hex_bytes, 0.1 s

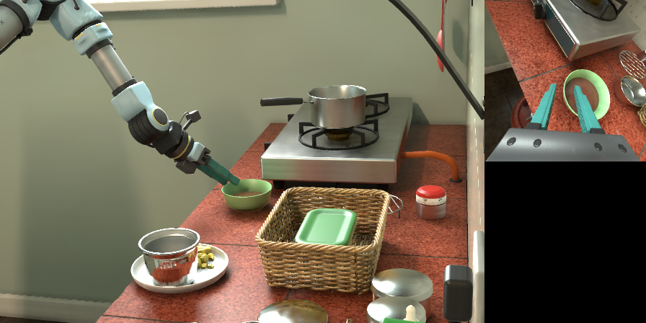R -73 573 1590, 65 69 32, 62 -23 -75, 36. Camera 627, -2 32 95, 100 7 0

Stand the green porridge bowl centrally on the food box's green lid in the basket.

7FA80183A80080A803FFF
